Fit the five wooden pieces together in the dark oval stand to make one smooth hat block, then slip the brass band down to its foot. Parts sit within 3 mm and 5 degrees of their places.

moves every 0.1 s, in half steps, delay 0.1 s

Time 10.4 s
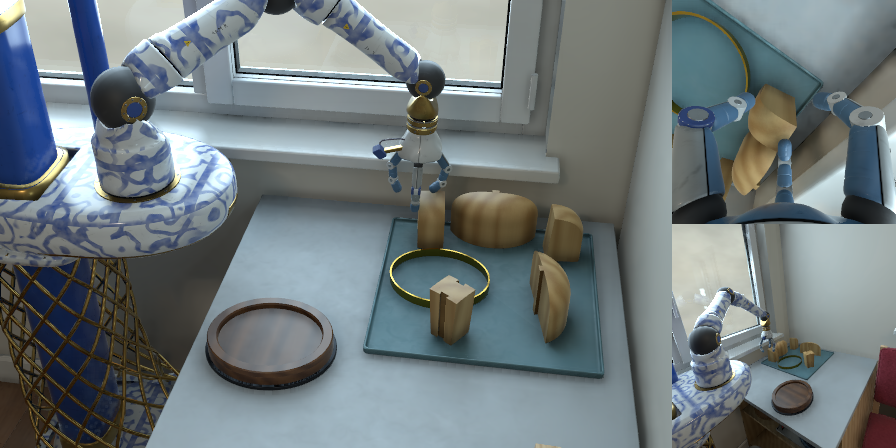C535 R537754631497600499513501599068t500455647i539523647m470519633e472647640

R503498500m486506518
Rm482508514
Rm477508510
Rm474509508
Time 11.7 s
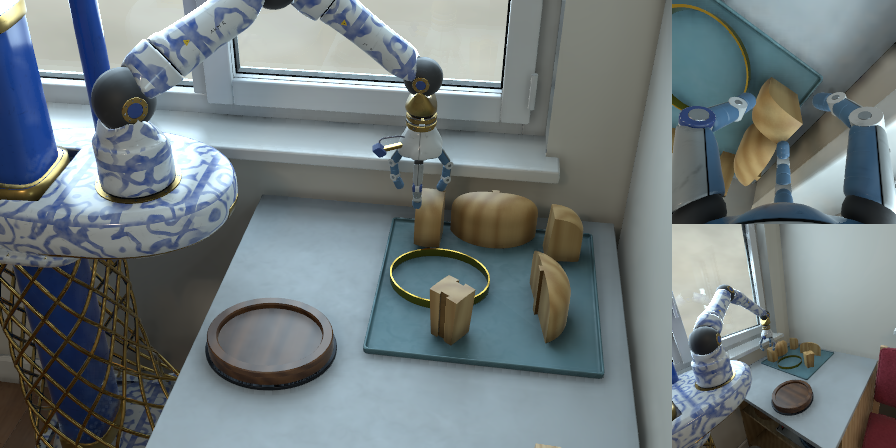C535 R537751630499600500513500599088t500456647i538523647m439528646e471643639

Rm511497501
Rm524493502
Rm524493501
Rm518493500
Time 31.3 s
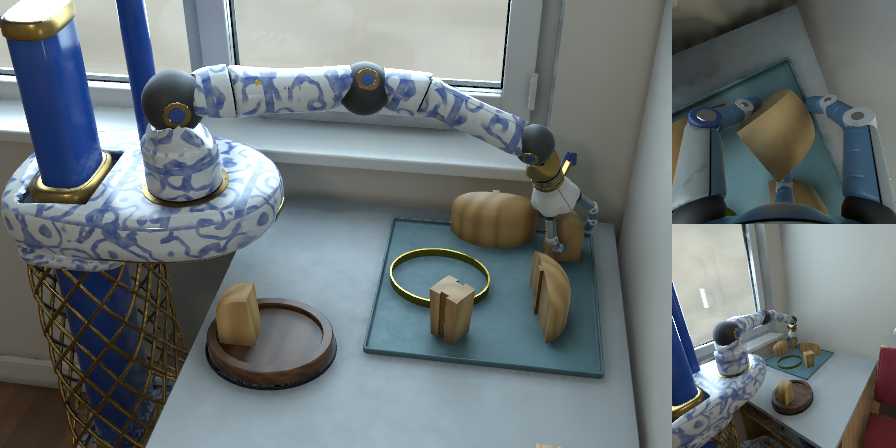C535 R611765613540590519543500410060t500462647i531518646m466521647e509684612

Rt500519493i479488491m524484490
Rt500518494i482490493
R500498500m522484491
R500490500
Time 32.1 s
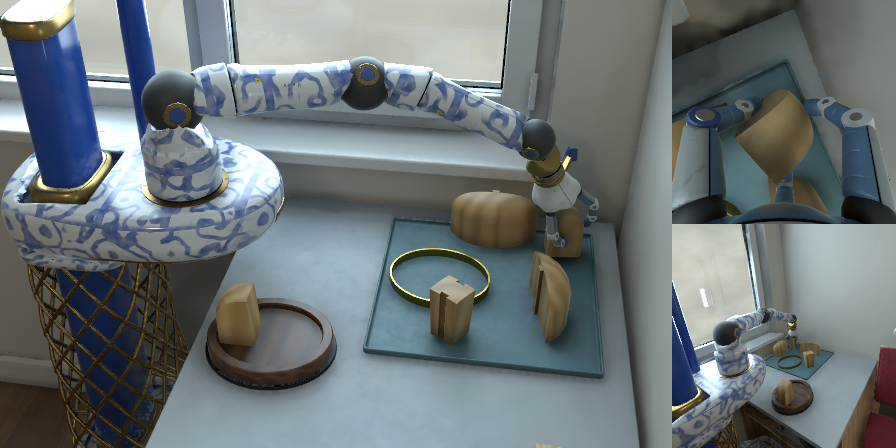C535 R611758613540590519543500410054t500464646i527517645m469520646e509678614

R499466498
R502482499
Ri485489494m519482491e498504504
hold
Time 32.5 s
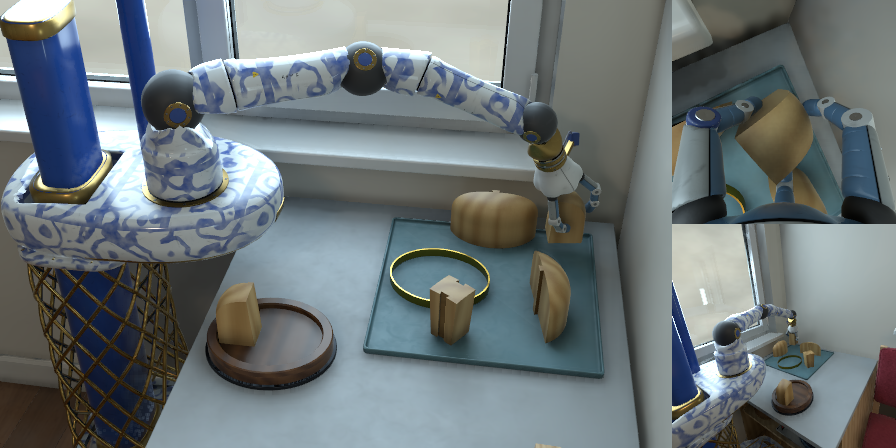C535 R611754613540590519543500410054t500464646i527517645m469520646e509676615

hold
hold
R497486500
R496470498
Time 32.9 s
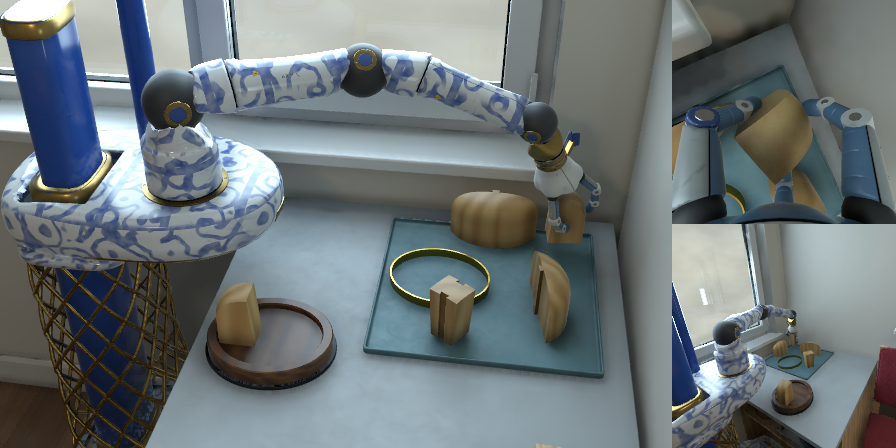C535 R611754613540590519543500410054t500463646i527516645m468519646e509675616

R485448494
R473434485i487490494m519482491
R453432476
R434440465
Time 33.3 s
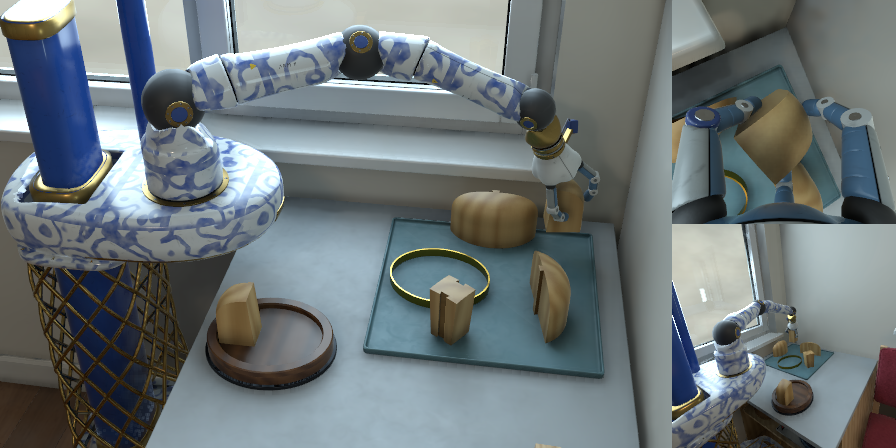C535 R607743611540590519543500410054t500463646i527516645m468519646e505661620

R415454457498502501500e461410531
R403468452e457416523
R396482449500502503500e459422512
R393492445498504504500i488489495m519481491e463430501
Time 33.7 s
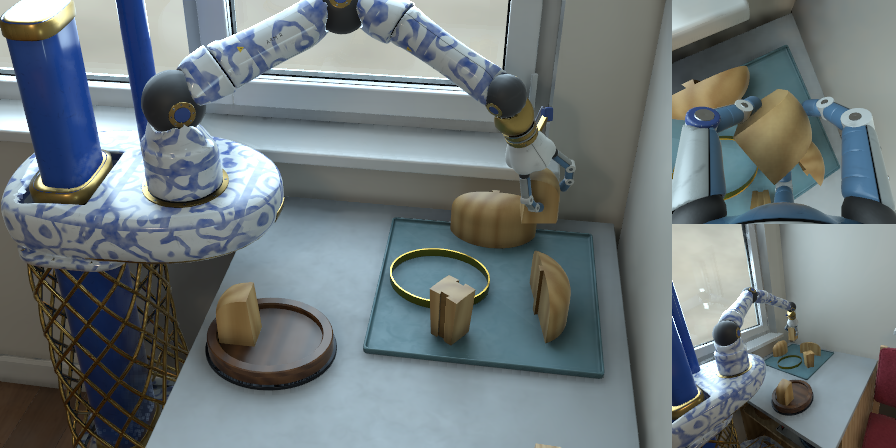C535 R590734602541589518542499409054t500463646i526516644m468519646e497643625

R393498445e463438496
R393500445e466444489
R393500445500502503500
R393502445498504504500
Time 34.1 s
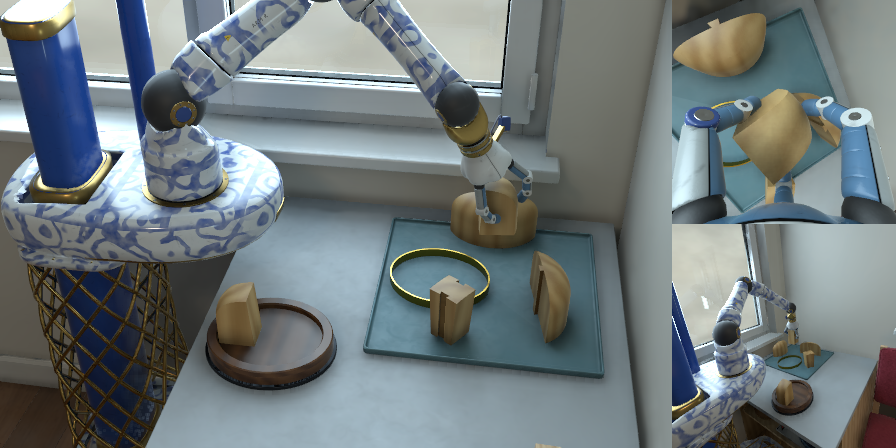C535 R567734591541590517541498409054t500463646i526515644m468518646e489630622

R393502445
R394500446t500519494i489490496e475464474
R393500445500502503500e476468473
R393500445500504503500e476470470
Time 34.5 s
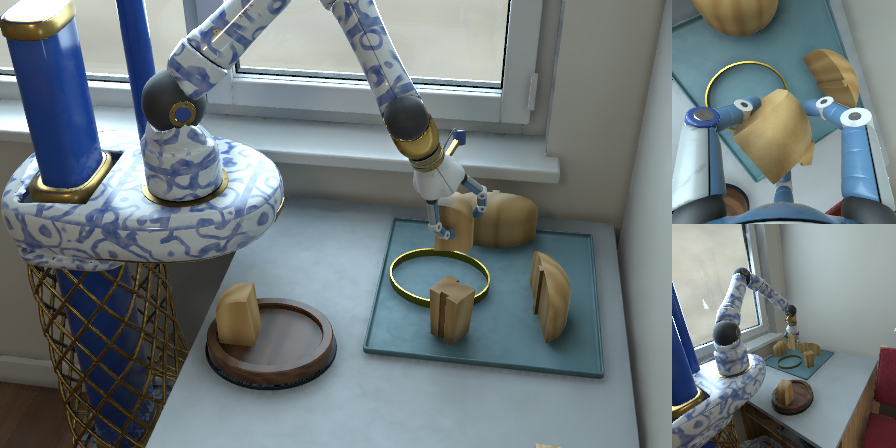C535 R545734579541590515539498408054t500463646i526515645m468518646e483621617

R394502443
R394502443498502504500
R393500445498502504500
R393500445500504503500e488484459
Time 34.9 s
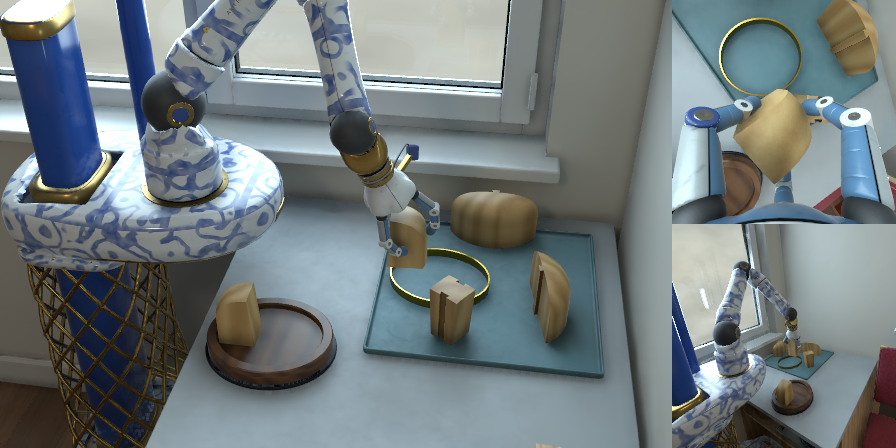C535 R524734568540591514537498407054t500463646i527515645m468518646e479616608

R393502445e494492457
R394506443498502501500e500496452
R395514445497502502500t500520494i490490496
R399522447
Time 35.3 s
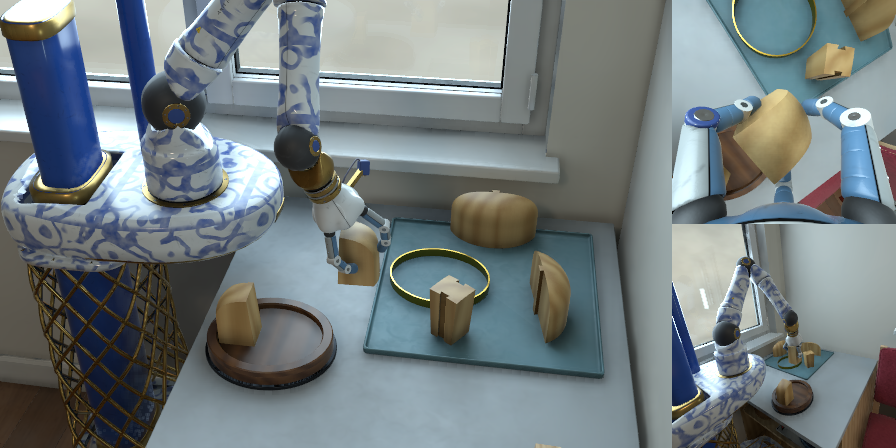C535 R502735556540591512535497407054t500463646i527515645m468518646e478615598

R409538452500502503500
R421550458500502503500
R442562469500502503500
R462566481e545570434
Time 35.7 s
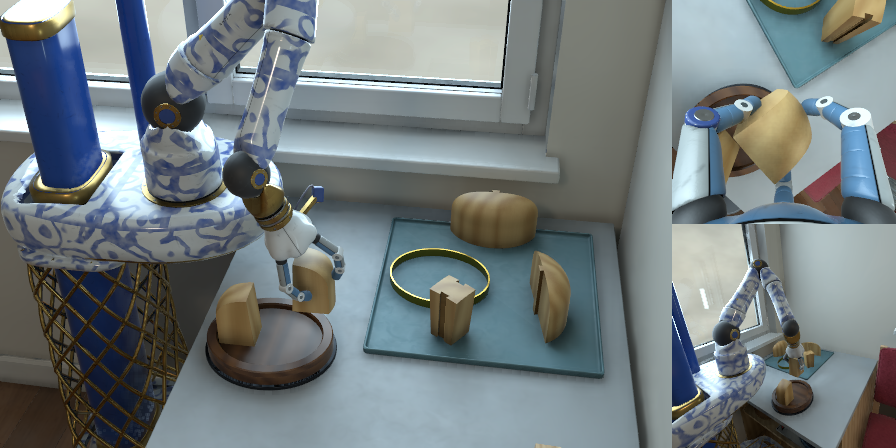C535 R484744547540591512534497406054t500463646i527515645m468518646e485624580

R480556490
R492538496i491490496m519481490
R497518500
hold
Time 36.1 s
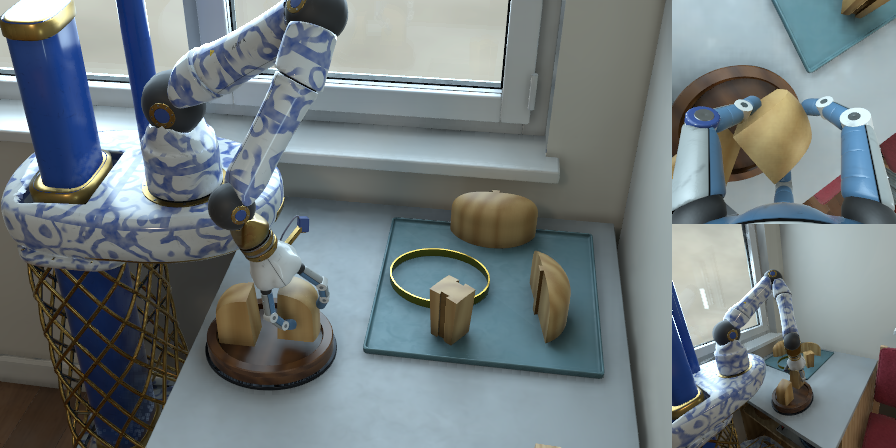C535 R480754545539591512534497406054t500462646i527515645m468518646e491633574

Rt500519494m518481491
hold
hold
R502506499
R504516499i492491497
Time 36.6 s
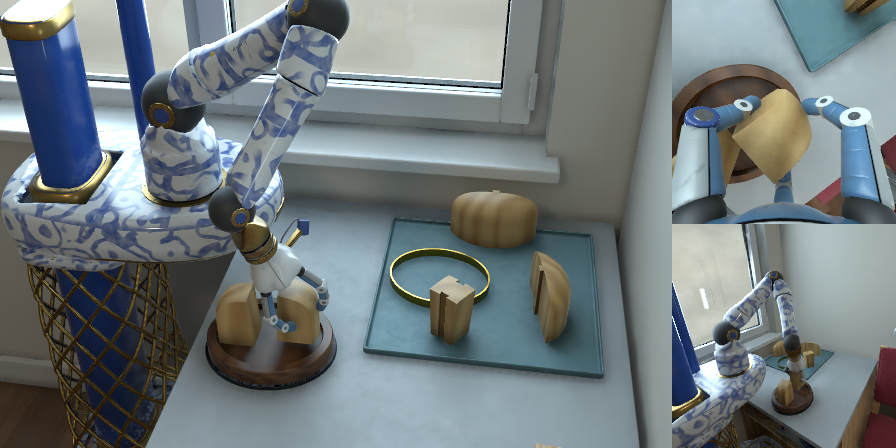C535 R480755545539591511534497406054t500462646i527515645m468518646e491634573

R503520500
R500520500
R500518500499500498500
R502512499
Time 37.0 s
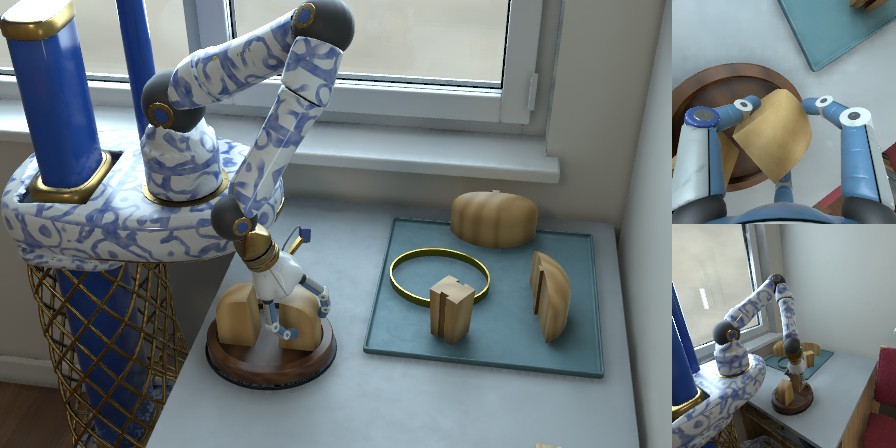C535 R481760545540591511534497406054t500462646i527515645m468518645e493638571

R500506500
hold
Rm517480491
hold
Rt500514496i494494498m515488494
Rt500505499i498498500m505495499
R500502500t500499500i501500500m499500500
Rt500499500i501501500m498500500
R500500500t500498500i501501500m498500500
Rt500498500i502501500m498500500
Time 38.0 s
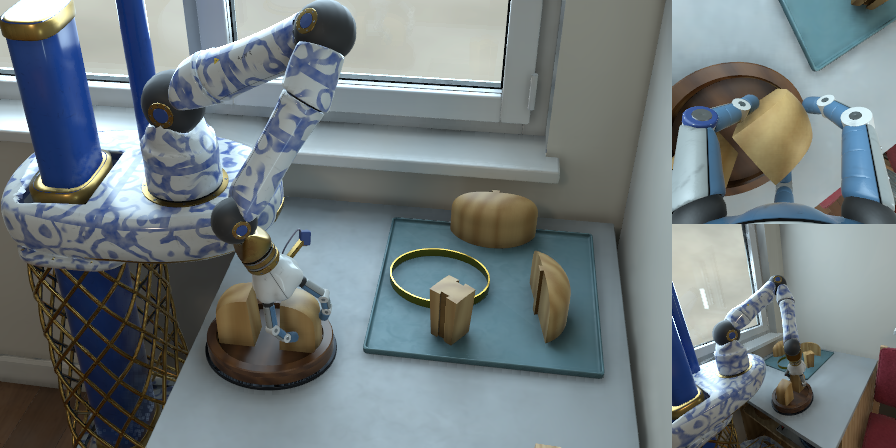C535 R481760545540591511534497406059t500459646i530516646m467520646e493639571

Rt500495500i506504500m495502500
Rt500490500i512508500m489505500
Rt500492501i511507501m491505501
Rt500496501i508505501m495503501
Ri504503500
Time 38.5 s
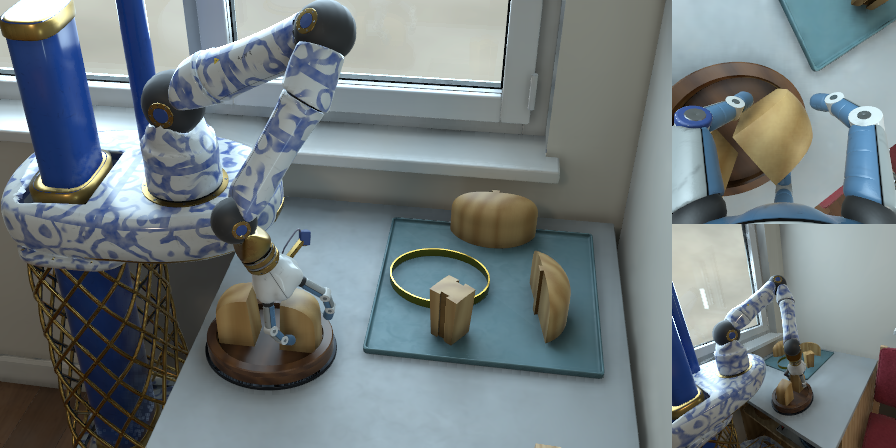C535 R481760545540591511534497406081t500450647i541523647m457524646e493638571

R500498500t500499500i503503500m498501500
R500488500t500494500i506504500m495503500
R500472500
R500444500
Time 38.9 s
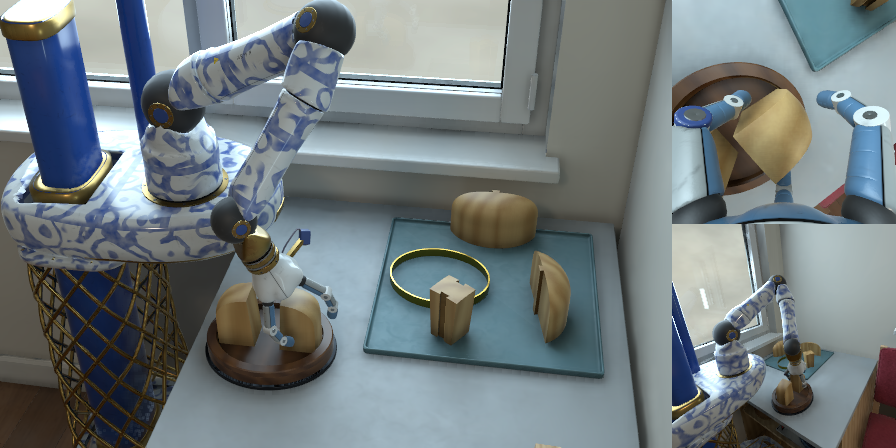C535 R481758545540591511534497406088t500448647i545526647m455526646e492636572

R501420502
R503406500e446416561
R508408501501502502500e444424567
R532432508502506503500
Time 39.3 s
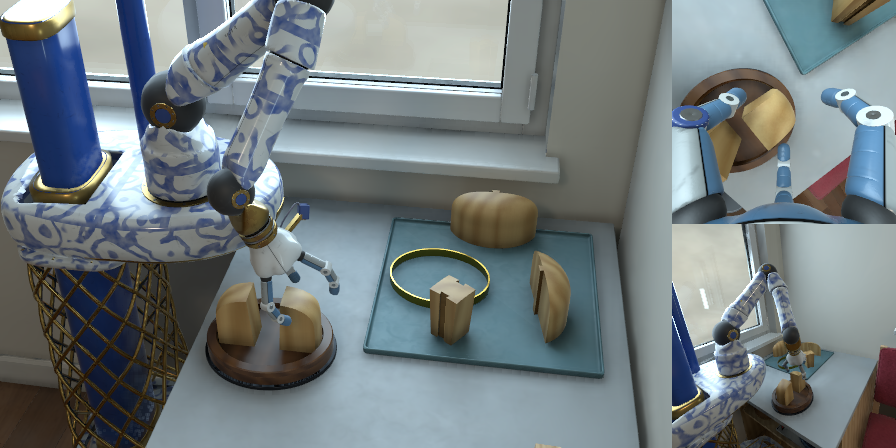C535 R481742545540591511534496406094t500445647i547527647m453527646e481619584

R558462513502512503500
R586486516502516503500
R604498519504520505500e514508563
R613502523504522505500e522518564
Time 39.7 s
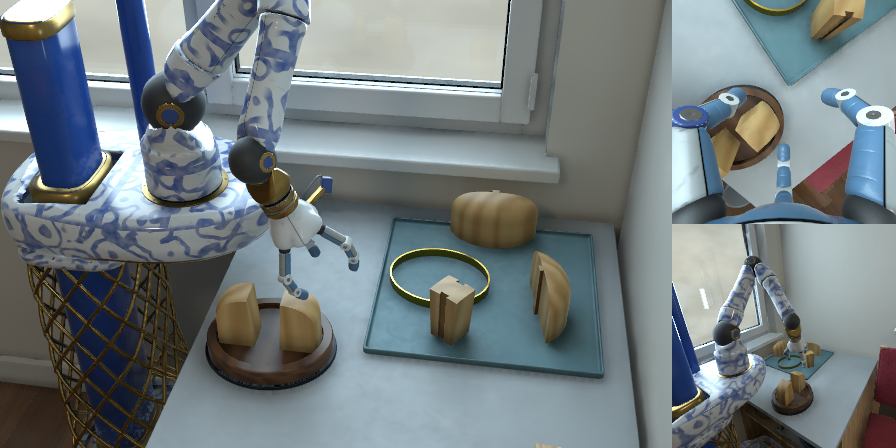C535 R495735548538592508525499403094t500445647i547527647m453527646e480616597

R617504525504524505500e524522560
R618504524504526505500e525526551
R615504524504526505500e529532546
R615504524505526503500e531538542
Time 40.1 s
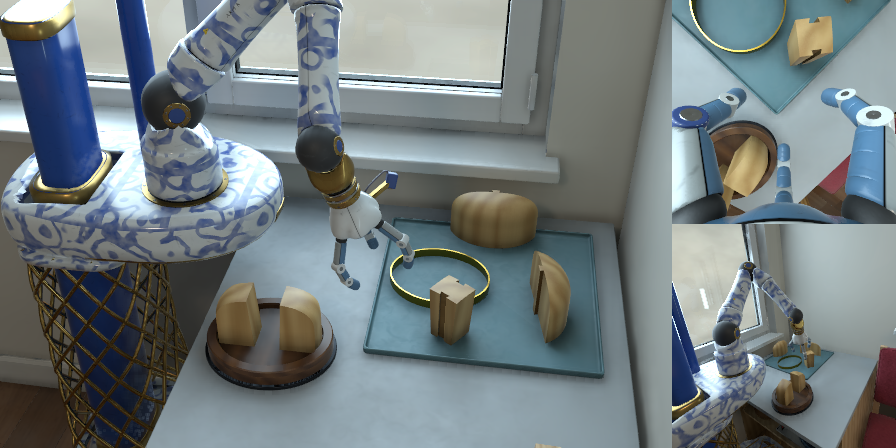C535 R519735552535594505507502400094t500445647i547527647m453527646e485622608

R617504522505526503500e533544538
R617504522505528503500e533548532
R617504522505528503500e535552528
R615506524505526503500e537558522
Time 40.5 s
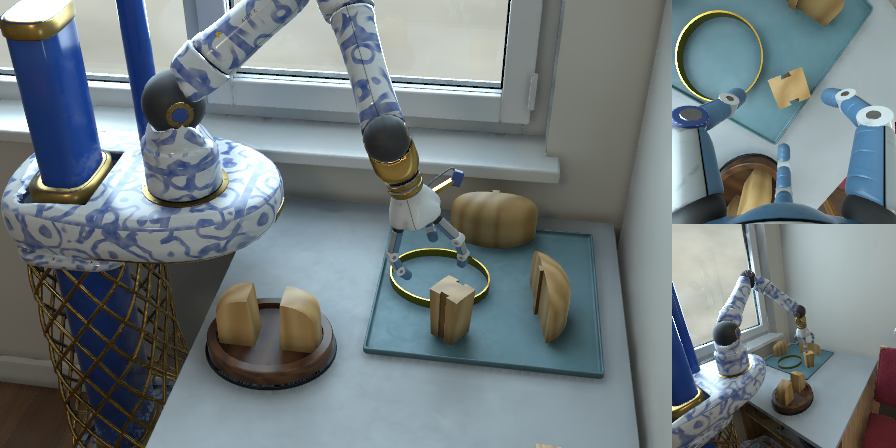C535 R543736557531595502487506401094t500445647i547527647m453527646e492632616

R615506524507526502500e537562514
R617504522506526501500e538566506
R617504520506526501500e538568496
R616508521506524501500e538572483
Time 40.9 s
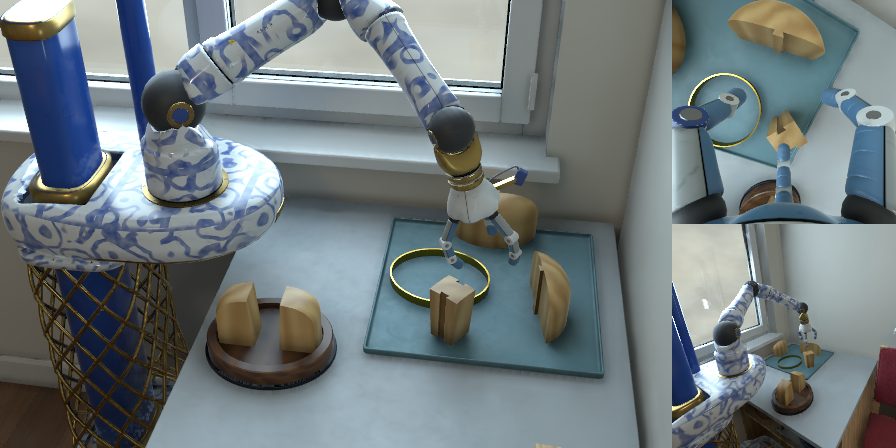C535 R567737562529596500469509405094t500445647i547527647m453527646e501646617

R613510520507522499500e536576472
R603514518506520498500
R591516515504518499500
R564520510
